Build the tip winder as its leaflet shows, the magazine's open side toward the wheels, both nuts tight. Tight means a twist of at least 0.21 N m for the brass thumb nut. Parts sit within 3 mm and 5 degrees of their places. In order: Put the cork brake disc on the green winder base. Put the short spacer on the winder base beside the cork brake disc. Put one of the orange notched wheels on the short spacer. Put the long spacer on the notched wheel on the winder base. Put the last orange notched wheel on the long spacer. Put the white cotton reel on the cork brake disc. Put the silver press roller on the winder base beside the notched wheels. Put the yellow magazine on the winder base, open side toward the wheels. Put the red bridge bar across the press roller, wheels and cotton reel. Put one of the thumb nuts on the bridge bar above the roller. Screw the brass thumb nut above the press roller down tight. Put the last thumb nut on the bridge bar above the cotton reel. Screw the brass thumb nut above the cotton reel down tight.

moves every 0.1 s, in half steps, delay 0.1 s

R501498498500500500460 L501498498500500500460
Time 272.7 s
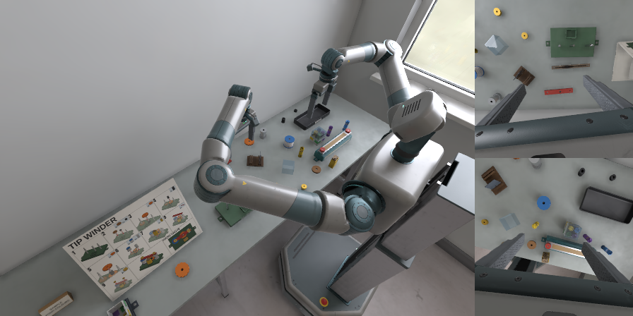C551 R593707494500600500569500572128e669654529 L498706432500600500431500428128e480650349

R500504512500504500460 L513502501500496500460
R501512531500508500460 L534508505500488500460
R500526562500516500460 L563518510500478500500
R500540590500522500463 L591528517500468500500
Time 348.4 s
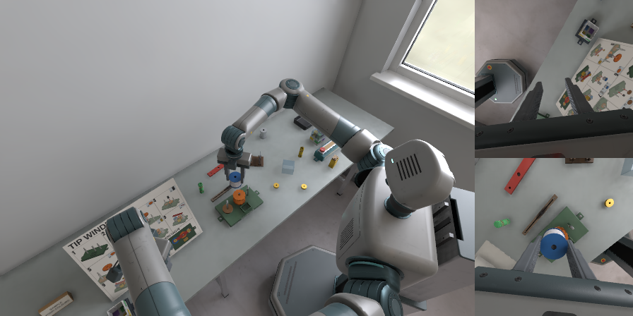C551 R491733406501600501597499476053e549663468 L437700309500600500402500520050e492632242

R475512467
R490508485
hold
hold
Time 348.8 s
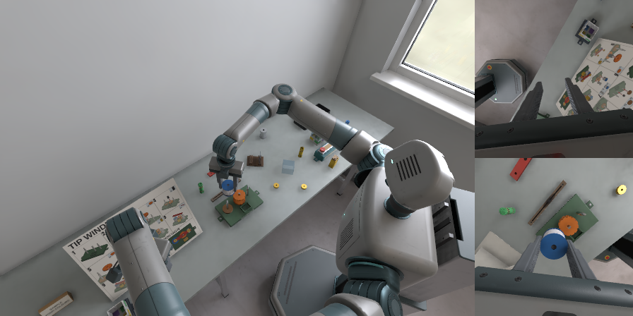C551 R485735399501600501597500476053e543664461 L437700308500600500402500520050e492632242

hold
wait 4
R505498503
hold
hold
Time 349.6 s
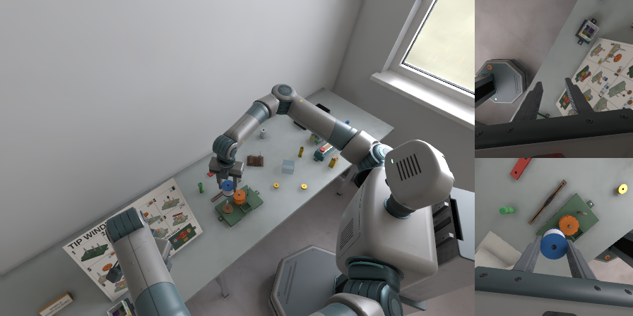C551 R485735399500600500597500476053e543664461 L437700308500600500402500520050e492632242

hold
R503498502
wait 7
R500500491
R496504482
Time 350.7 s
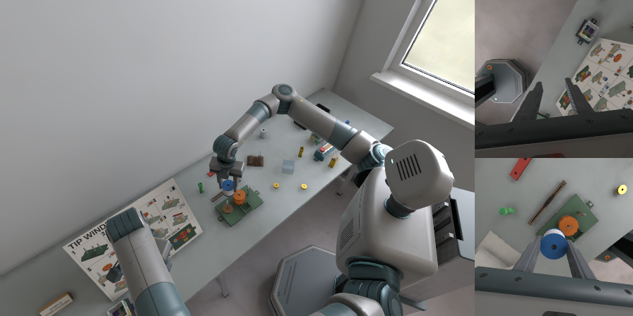C551 R485735399500600500597500476053e543664461 L437700308500600500402500520050e492632242

R493508468
R491512463
R493516464
R494522474
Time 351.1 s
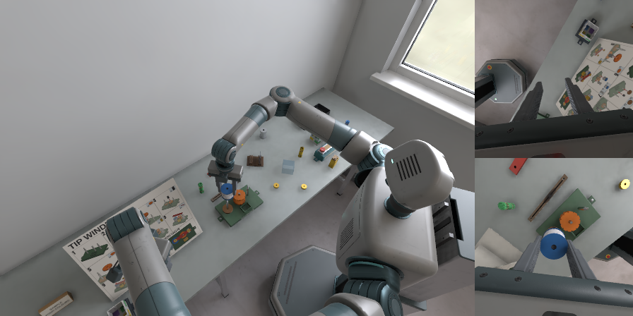C551 R484737395501600501597500476053e541665459 L437700308500600500402500520050e492632242

R497530485
R501536494
R503540499
R504542500
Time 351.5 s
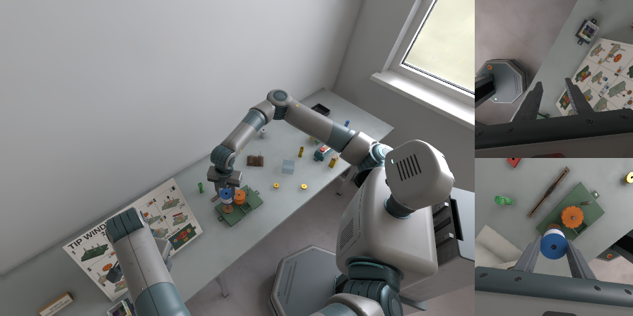C551 R483742392500600500597500476053e538667456 L437700308500600500402500520050e492632242

R502540501
R502538501
R502526501
hold
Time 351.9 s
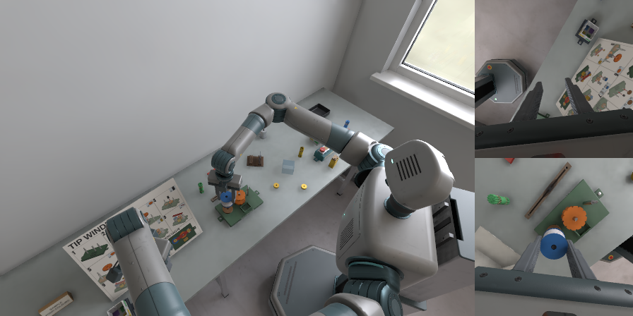C551 R483748392500600500597500476053e538671457 L437700308500600500402500520050e492632242

hold
hold
hold
R504516500
R503534502
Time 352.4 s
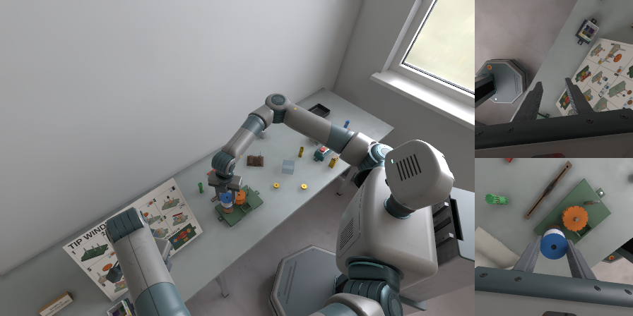C551 R483749392500600500597500476053e538672457 L437700308500600500402500520050e492632242

R504554500
R502562501
R502556501
R502544501
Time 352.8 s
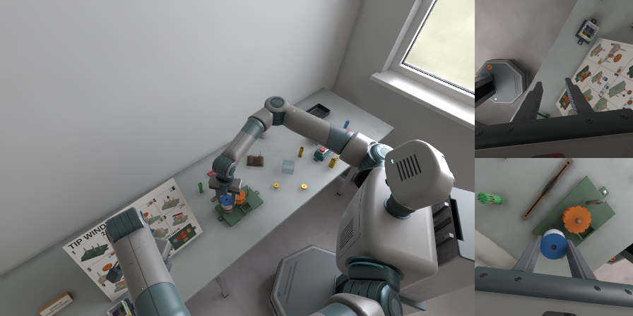C551 R483756392500600500597500476053e537676457 L437700308500600500402500520050e492632242

R502526501
R503514499500500500514
hold
hold
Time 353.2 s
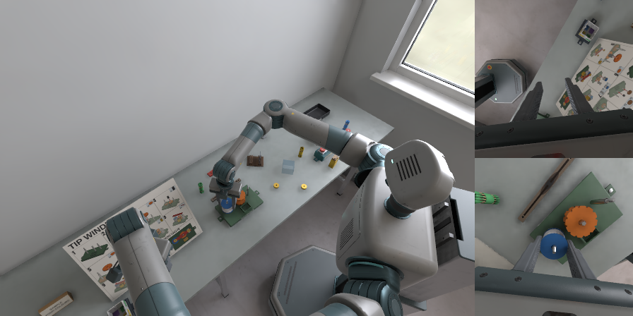C551 R483761392500600501597500476053e537680456 L437700308500600500402500520050e492632242

hold
R503498502
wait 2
R502474501
R502448501
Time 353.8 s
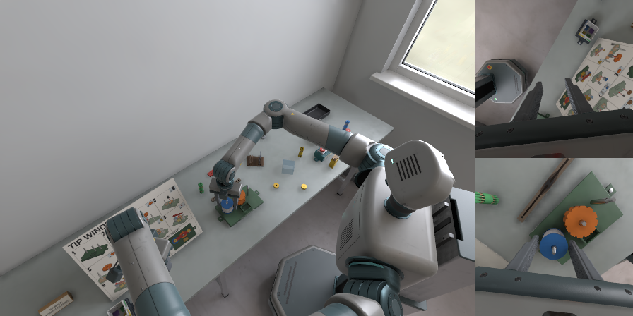C551 R483762392501600500597499476067e537680456 L437700308500600500402500520050e492632242

R503412502e505446503
R506390510499498502500
R516388537499492502500
R531402568500486500500
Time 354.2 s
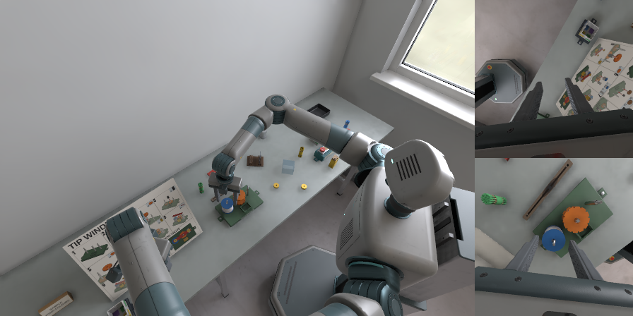C551 R483750393500600500597500476067e538674457 L437700308500600500402500520050e492632242

R544434601500478500500
R554462625500474500497
R558484638500472500500
R562494643500472500500e602504588
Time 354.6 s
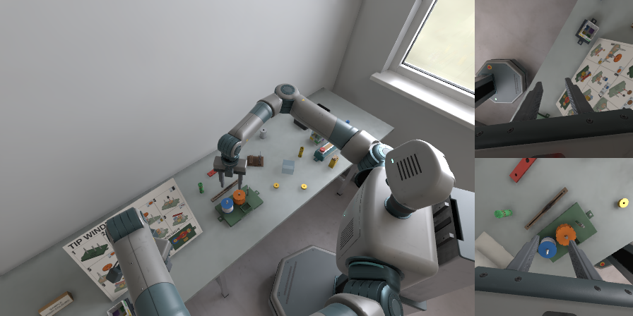C551 R489740407500600500599500487064e547668466 L437700309500600500402500520050e492632242

R562498643501472498500
R562498643501470498500
R562498643501470498500
R561498645500470500500
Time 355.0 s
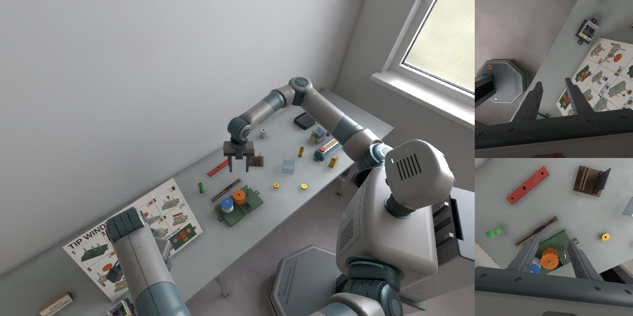C551 R498739429500600500600500502064e563668480 L437700309500600500402500520050e492632242

R563498646500470500500
R563500644502470501500e608508549
R562498643502470501500
R560498642502472501500
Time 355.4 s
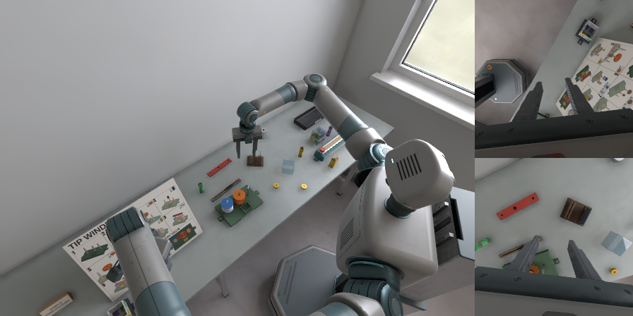C551 R507739451500600500598501518064e581671490 L437699309500600500402500520050e492632242

R560498642501472498500
R562498643501472498500
R562498643501470498500
R562498643500470500500
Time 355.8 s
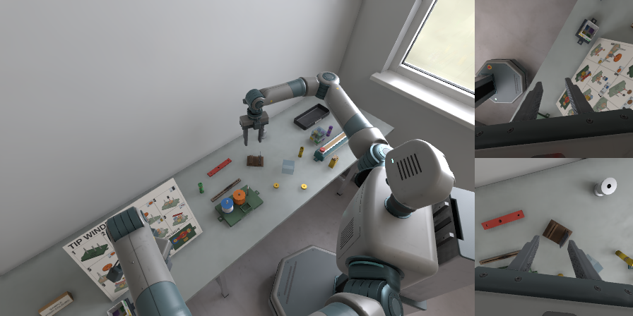C551 R516739473500600500595500533064e596672495 L437699309500600500402500520050e492632242

R562498643502470501500e571506513
R562500643502470501500
R560504642502470501500
R558514636502472501500
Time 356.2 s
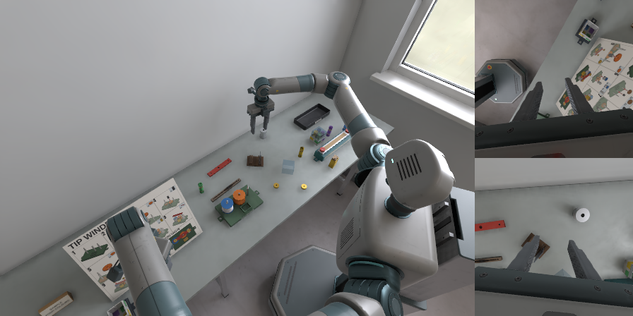C551 R525739495499600499588501547064e609674498 L438699309500600500402500520050e492632243

R550542615503476499500
R540570592503480499500
R526582556
R516578532
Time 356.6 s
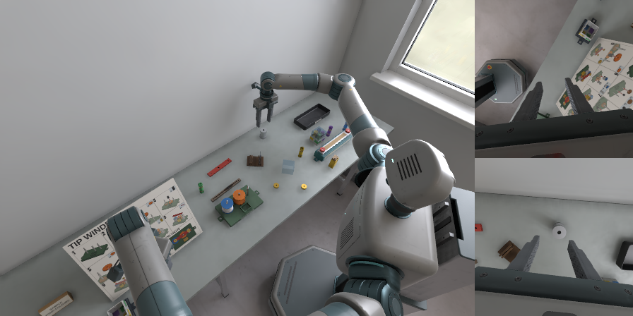C551 R532746512500600499581501558064e616677499 L438699309500600500402500520050e492632243

R508552514
R505528503
hold
hold
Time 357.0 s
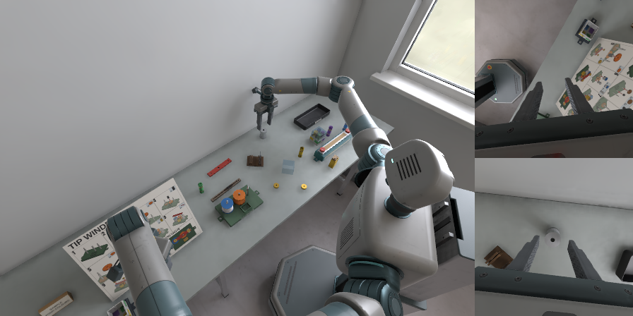C551 R533755515500600500580500559064e617680499 L437699309500600500402500520050e492632243

hold
R499498497
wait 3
R498496495
hold
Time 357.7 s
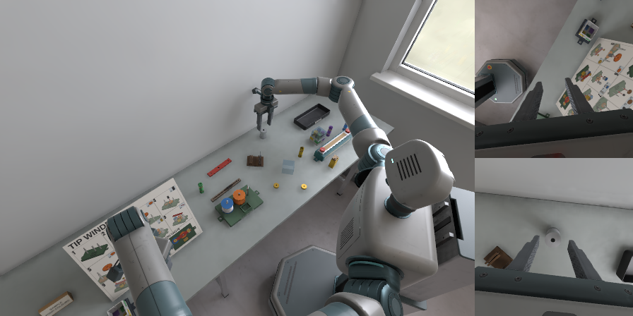C551 R533755515500600500580500559064e617680499 L437699309500600500402500520050e492632243

hold
hold
hold
R501514498
R502532497
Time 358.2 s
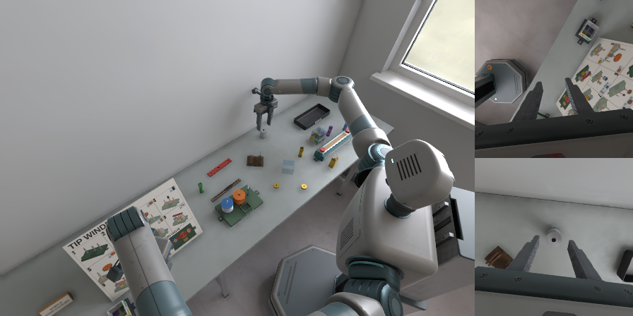C551 R533755515500600500580500559064e617680499 L437699309500600500402500520050e492632243

R502550497e488510500
R502558497
R502554497
R502544497
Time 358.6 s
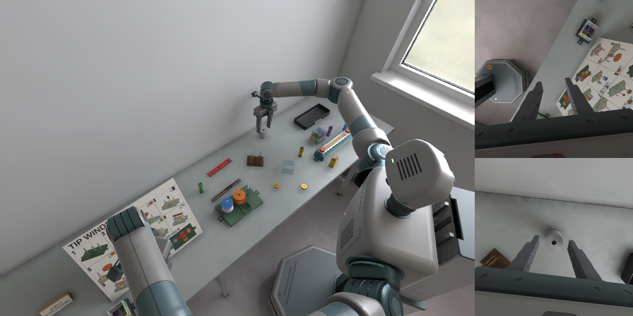C551 R532761514500600500580500559064e616681499 L437699309500600500402500520050e492632243

R501526498
hold
R501502498
R503498499500500500469
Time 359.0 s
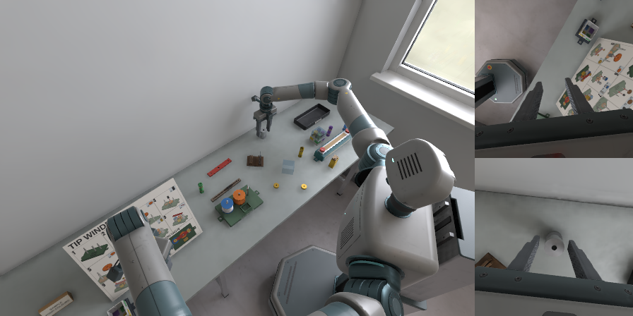C551 R532767514500600500580500559064e615683499 L438699309500600500402500520050e492632243

hold
hold
R501498498
hold
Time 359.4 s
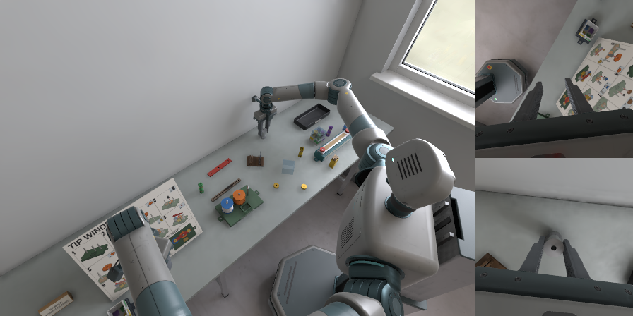C551 R533767514500600500580500559039e615683499 L438699309500600500402500520050e492632243

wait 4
R503498499
hold
hold
R504474498
R504448498
R501408498
R500378496
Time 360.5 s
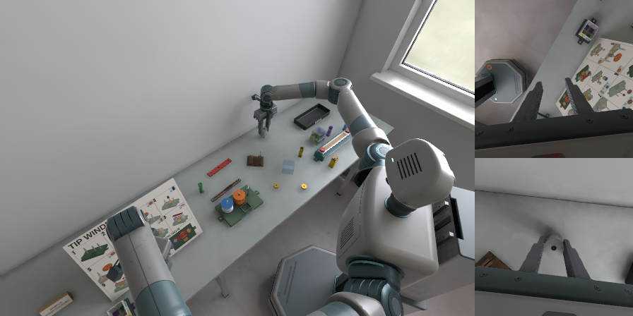C551 R533763515500600500580500559040e616683499 L437699309500600500402500520050e492632243

R498356492500498500500
R496348482500494500500e492452498
R487366454500484500500
R479392419500474500500
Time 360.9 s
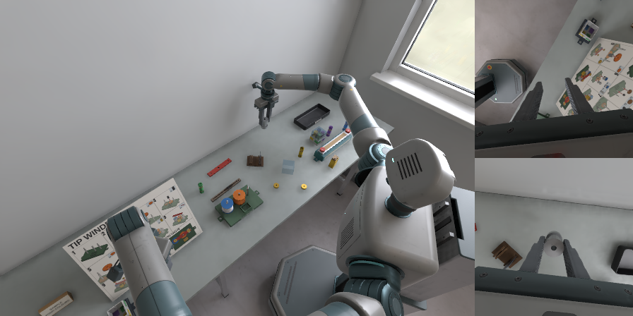C551 R532743513499600500580501560040e617677499 L438699309500600500402500520050e492632243

R468430386500462500500
R462460364498456499500
R460484351498450499500
R459492346498450499500e436486491
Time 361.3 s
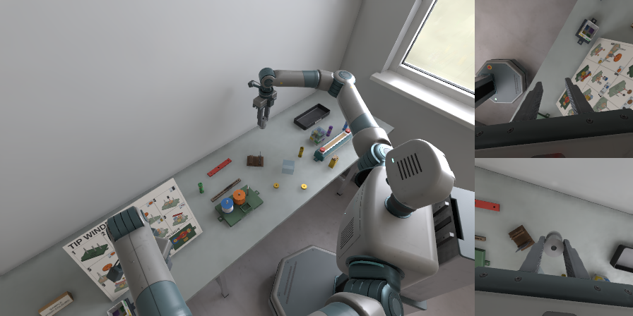C551 R528732497500600500567500574040e614673498 L438699309500600500402500520050e492632243

R458496343500448500500e432484489
R458496343500448500500
R456498342500448500500
R457498345498448499500
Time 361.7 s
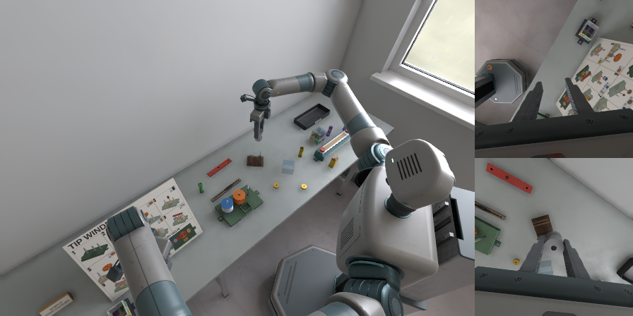C551 R521732474500600501544500590040e605670497 L437699309500600500402500520050e492632243

R457498345498450499500
R457498345497450501500e393486465
R458498343497448501500
R458496343497448501500
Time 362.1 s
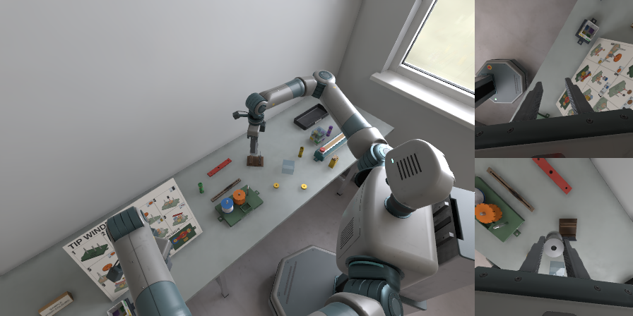C551 R514732451500600500519500598040e590669493 L437700309500600500402500520050e492632243

R458496343500448500500
R459498346500450500500
R461498354500452500500e383488431
R463500366499456502500
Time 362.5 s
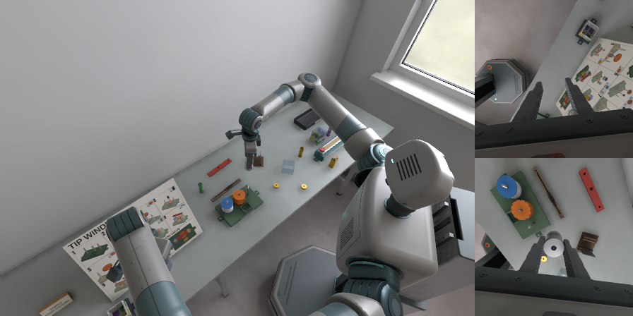C551 R507732427500600500492500600040e572667485 L437699309500600500402500520050e492632243

R472508395497464501500
R482514423497474501500
R491514456
hold
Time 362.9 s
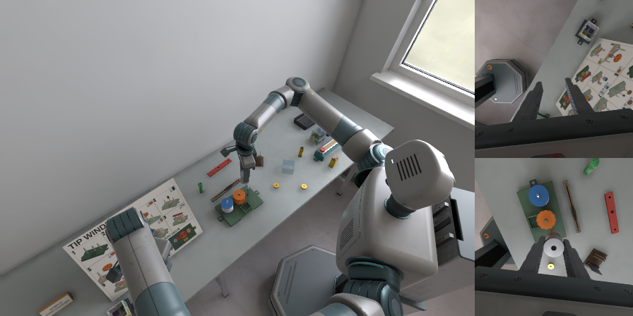C551 R503733411500600500474500596040e559666477 L437700308500600500402500520050e492632243

hold
hold
hold
hold
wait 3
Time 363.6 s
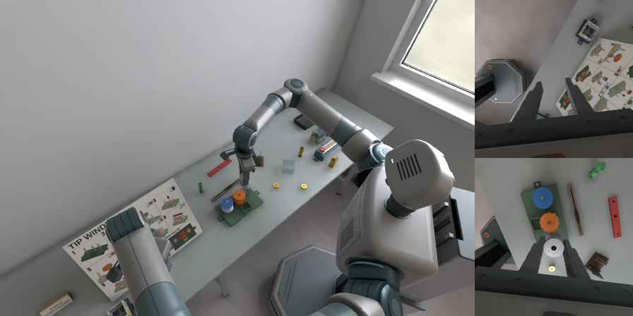C551 R502734410500600499472501596040e557667475 L437700309500600500402500520050e492632242

R503498502
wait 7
R508500502
R516502504
R523506508
R527510509
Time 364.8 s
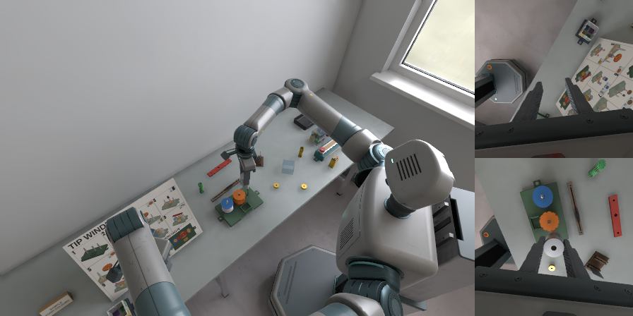C551 R503735410500600499472501596040e557667476 L437700309500600500402500520050e492632242

R526516508
R520522505
R512530502
R508536502
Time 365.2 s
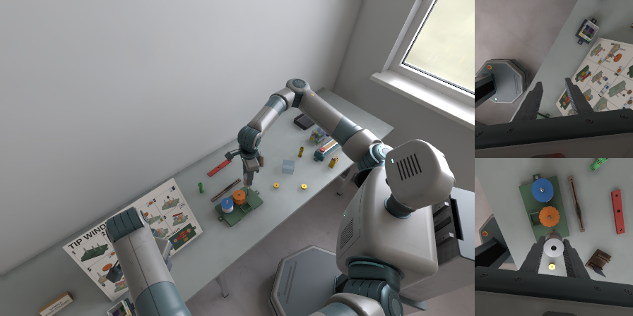C551 R507737411500600499472501596040e560669478 L437699309500600500402500520050e492632242

R503540502
R502542501
R502540501
R503536499
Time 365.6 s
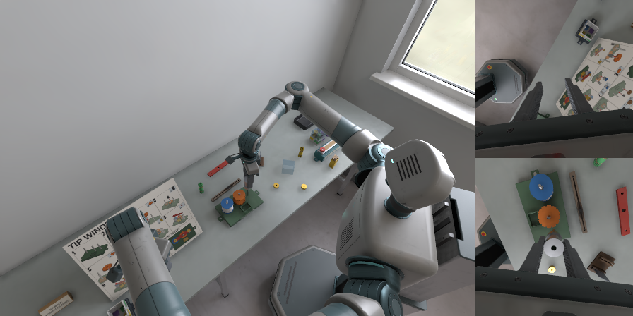C551 R507744411500600499472501596040e560672478 L437700309500600500402500520050e492632242

R503526499
R503514499
hold
hold
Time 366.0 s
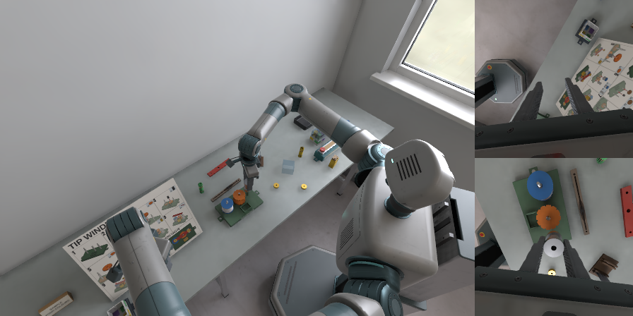C551 R507748411500600499472501596040e560675478 L437700309500600500402500520050e492632242

hold
R503518499e497506498
R503538499
R503560499
R502570501
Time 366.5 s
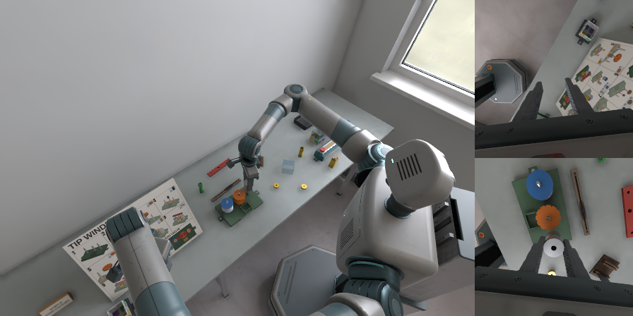C551 R507750411500600499472501596039e559676478 L437699309500600500402500520050e492632242

R502566501
R502552501
R503532499
R502516501502500501513
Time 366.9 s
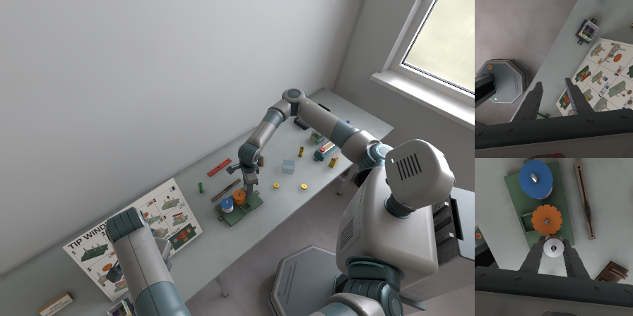C551 R507760411501600499472501596039e559682478 L437700309500600500402500520050e492632242

hold
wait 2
R503498499
hold
hold
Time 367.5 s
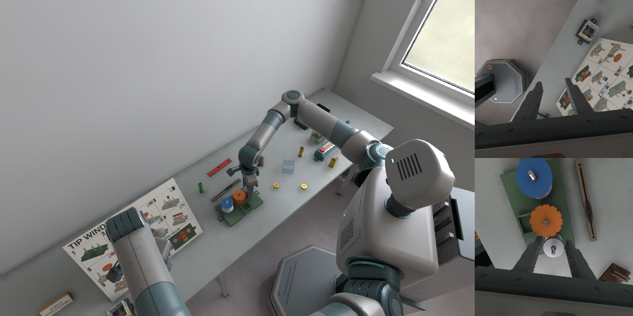C551 R507763411500600500472500596052e559683478 L437700309500600500402500520050e492632242

R503482499 L503482499
R502462501 L503470499
R502436501 L503468499
R503418499 L504478500
R503408499e501448498
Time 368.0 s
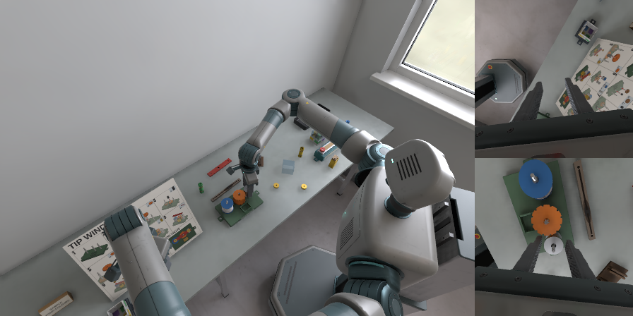C551 R507758411500600500472500596052e559681478 L437697308500600500402500520050e492631243

R503404499e504442500
R503416499
R503430499
R503454499
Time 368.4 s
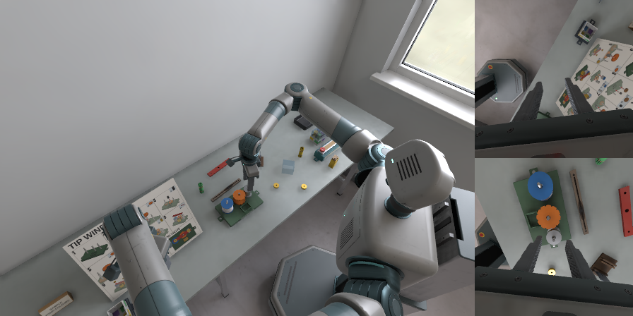C551 R507745411500600500472500596052e560673478 L437696308500600500402500520050e492631243

R502474501
hold
L502498501
hold
